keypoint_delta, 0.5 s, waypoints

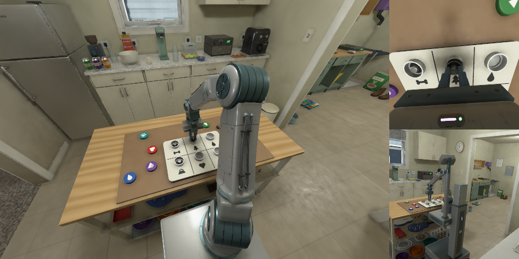R -10 577 544, 0 100 -1, 96 0 29, 18. Base. Camera 651, 0 69 73, 100 0 0

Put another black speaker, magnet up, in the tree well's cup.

R500526500517500506483500495 B500500500
